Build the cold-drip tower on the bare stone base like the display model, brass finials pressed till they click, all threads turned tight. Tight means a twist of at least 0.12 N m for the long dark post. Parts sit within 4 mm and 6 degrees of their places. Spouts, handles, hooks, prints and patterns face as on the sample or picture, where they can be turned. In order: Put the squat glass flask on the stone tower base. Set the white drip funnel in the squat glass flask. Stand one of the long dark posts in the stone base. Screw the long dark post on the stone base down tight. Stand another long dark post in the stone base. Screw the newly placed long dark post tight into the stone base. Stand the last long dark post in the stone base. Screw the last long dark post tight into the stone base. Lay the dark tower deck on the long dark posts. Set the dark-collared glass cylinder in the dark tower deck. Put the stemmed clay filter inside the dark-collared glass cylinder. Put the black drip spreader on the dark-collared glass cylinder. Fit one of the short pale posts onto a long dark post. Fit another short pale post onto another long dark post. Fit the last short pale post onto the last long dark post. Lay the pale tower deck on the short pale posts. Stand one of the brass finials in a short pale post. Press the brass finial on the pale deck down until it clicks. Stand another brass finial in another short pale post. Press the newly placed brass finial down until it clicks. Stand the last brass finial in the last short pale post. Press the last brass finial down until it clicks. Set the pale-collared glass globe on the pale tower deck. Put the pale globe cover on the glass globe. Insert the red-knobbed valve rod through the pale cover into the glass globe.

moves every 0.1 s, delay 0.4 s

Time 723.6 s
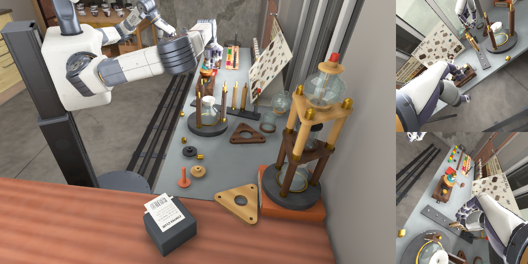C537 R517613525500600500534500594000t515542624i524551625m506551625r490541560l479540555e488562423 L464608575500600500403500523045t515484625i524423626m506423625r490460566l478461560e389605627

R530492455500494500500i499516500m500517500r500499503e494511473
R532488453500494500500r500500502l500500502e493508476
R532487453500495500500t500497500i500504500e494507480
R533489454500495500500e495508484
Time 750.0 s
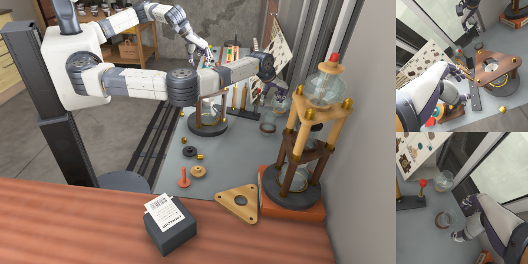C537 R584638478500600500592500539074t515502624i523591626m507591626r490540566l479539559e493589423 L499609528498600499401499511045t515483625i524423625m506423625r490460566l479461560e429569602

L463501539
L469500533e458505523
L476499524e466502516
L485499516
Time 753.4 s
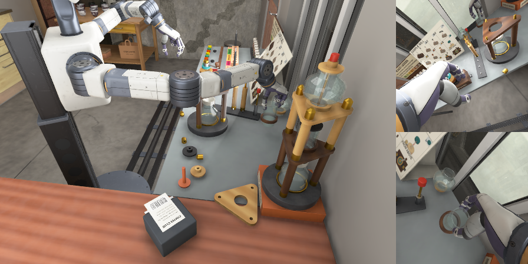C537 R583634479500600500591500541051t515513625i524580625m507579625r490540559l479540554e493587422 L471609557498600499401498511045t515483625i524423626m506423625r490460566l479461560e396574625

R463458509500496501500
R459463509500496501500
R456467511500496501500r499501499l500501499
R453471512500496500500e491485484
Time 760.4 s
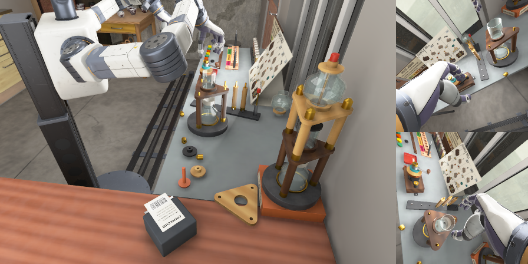C537 R516585496501600500580500560068t515505624i524588626m507588626r490540566l478539560e482553401 L471593557498600499401498511045t515483625i524423626m506423625r490460566l479461560e397557625

hold
hold
hold
hold
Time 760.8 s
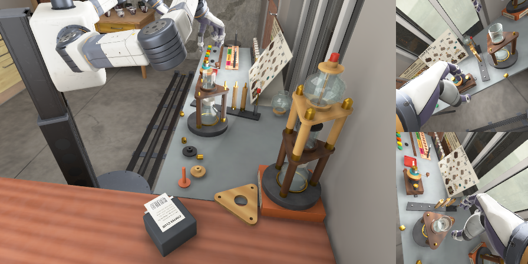C537 R515580496501600500580500560068t515505624i524588626m507588626r490540566l478539560e482549401 L471588557498600499401498511045t515483625i524423626m506423625r490460566l479461560e396552625

B500501494
B502504482
B504507467
B506510454
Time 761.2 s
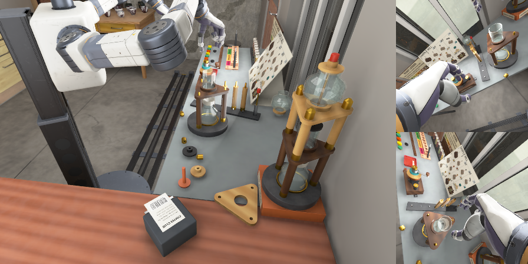C537 R516580496501600500580500560068t515505624i524588626m507588626r490540566l478539560e482549401 L471588557498600499401498511045t515483625i524423626m506423625r490460566l479461560e396552625

B507513442
B507515433
B507517426
B506518424
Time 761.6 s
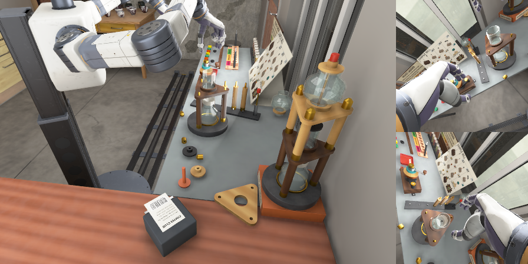C537 R516580489501600500584500554068t515505624i524588626m507588626r490540566l478539560e475549395 L476588552498600499402498517045t515483625i524423626m506423625r490460566l479461560e408552625

B505518425
B504517429
B503515437
B502513447
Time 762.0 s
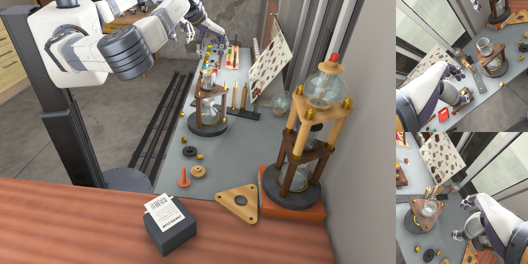C537 R514580468501600500593500537068t515505624i524588626m507588626r490540566l478539560e454549383 L487588538497600500407498537045t515483625i524423626m506423625r490460566l479461560e436552622

L500500500 B501509459
B500506474
B500502489
hold
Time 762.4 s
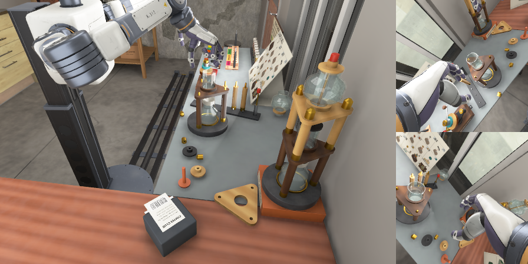C537 R507580448501600500598499518068t515505624i524588626m507588626r490540566l478539560e432549377 L494588522497600500416498554045t515483625i524423626m506423625r490460566l479461560e459552615

hold
hold
hold
hold
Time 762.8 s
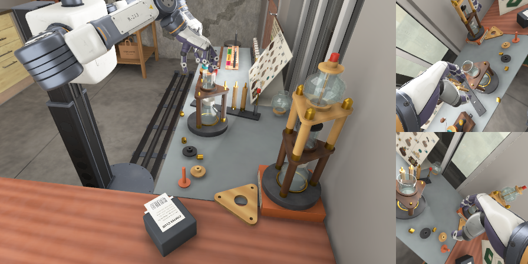C537 R503580441501600500599499511068t515505624i524588626m507588626r490540566l478539560e426549376 L495588516498600500420498559045t515483625i524423626m506423625r490460566l479461560e465552612

R499506495500501500500t500511500i500489500m500488500 L503498505
R499513489500503500500 L506497513
R499525479500505500500t500511500i500489500m500488500 L512493525
R501533471500506500500t500510500i500488500m500488500 L517490535
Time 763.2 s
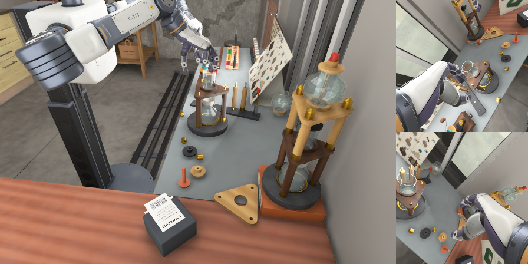C537 R503580441500600500599500511068t515505624i524588626m507588626r490540566l478539560e426548376 L495588516498600500420498559045t515483625i524423626m506423625r490460566l479461560e465552613

R503542466500507500500t500509500i500494500m500494500 L522487543
R506546465500508500500t500508500i500494500m500494500 L523487546
R506549469500508500500t500504500i500497500e487518492 L523487547
R503551473500508500500t500501499i500497499m500497499e489516494 L523487547
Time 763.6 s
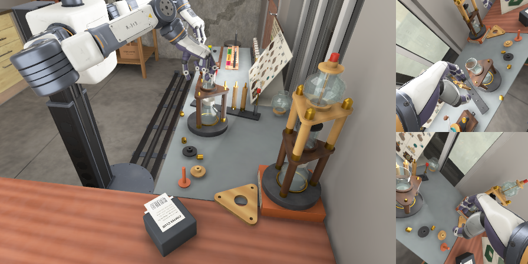C537 R503591432500600499600500504037t515520625i524572626m507571626r490540566l478539560e422553372 L501585527498600500420498559045t515483625i524423626m506423625r490460566l479461560e460554618

R496552477500507500500t499501500i500499500m500500499e486516493 L524487547
R489552477500507500500e484518493 L524486547
R482551476500506500500e478516492 L523486546
R478549475500505500500 L522487545
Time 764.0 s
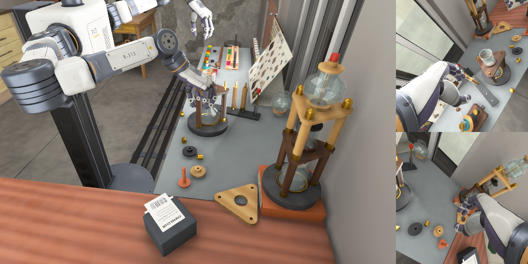C537 R505608421500600500600500495027t516525624i524568626m507567626r490540566l478539560e416561369 L509580544497600500420498559045t515483625i524423626m506423625r490460566l479461560e451556627

R476547475 L519489540
R477545476 L516491533
R481539480 L511494521
R485533484 L507496513
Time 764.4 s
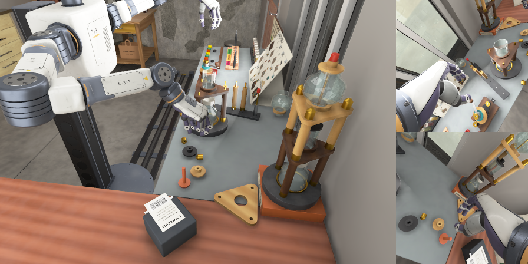C537 R499629412500600500599500486027t515526625i524568626m507568625r490540566l478539560e408567366 L518575562497600500420498559045t515483625i524423626m506423625r490460566l479461560e446557630

R492524491 L503498506e499496500
R497517496
R500508500
hold
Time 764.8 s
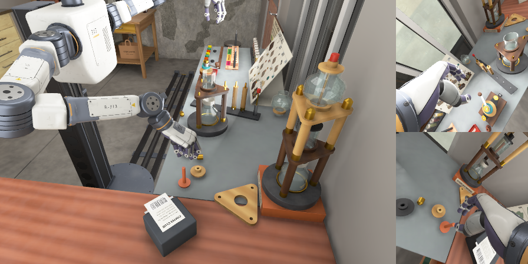C537 R490646403500600500599500486027t515526625i524568626m507568625r490540566l478539560e400572364 L523572572497600500420498559045t515483625i524423626m506423625r490460566l479461560e445557630

hold
hold
R500505500
R500511500t500506500i500494500m500496501
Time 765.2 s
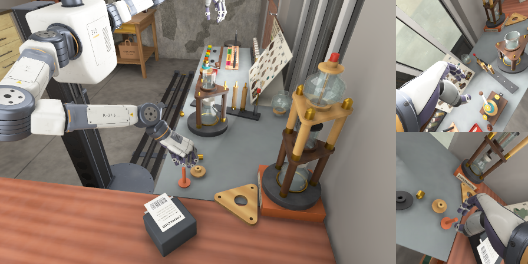C537 R490650403500600500599500486027t515526625i524568626m507568625r490540566l478539560e400573364 L523572573498600500420498559045t515483625i524423626m506423625r490460566l479461560e445557631

R500514500
R501513499t500506499i500493499m500495500
R500508500t500505500i500493500m500494500
R500503500t500505500i500494500m500494500
Ri500495500m500494500 L500500500
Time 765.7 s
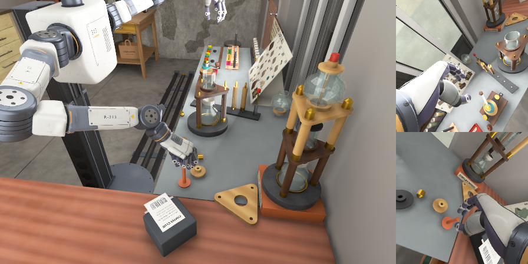C537 R490653403500600500599500486019t515530625i524564626m507565626r490540566l478539560e401574364 L523572573498600500420498559045t515483625i524423626m506423625r490460566l479461560e445557631

Rt500505500i500493500m500494500
Rt500500499i500498500m500494500
Rt501503499i499498499m500498499
Rt501509497i498497498m499498498r500500499l501500499
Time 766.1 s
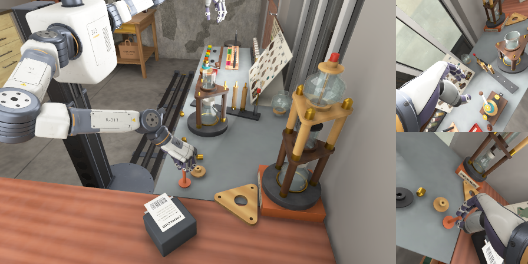C537 R490655403500600500599500486007t515535625i524557626m507558626r490540566l478539560e401575364 L523572573498600500420498559045t515483625i524423626m506423625r490460566l479461560e445557631

Rt501514496i499496498m499497497r500500497l501500497
Rt501510497m500497498
Ri499495498r500500497l501500497
Rm500496498r500500497l501500497
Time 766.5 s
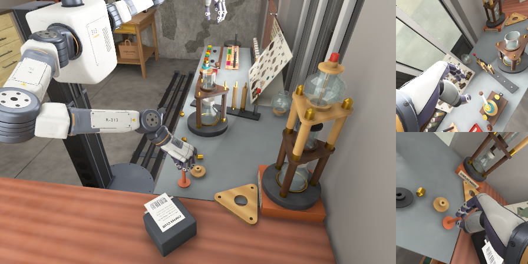C537 R490655403500600500599500486006t515535625i524555626m507556626r490540566l479539560e401575364 L523572573498600500420498559045t515483625i524423626m506423625r490460566l479461560e445557631

R500496500
R500490500r500500497l500500498
R502478504500499500500t501509497r500501497l500500498e497490498
R503465512500497500500l500500498
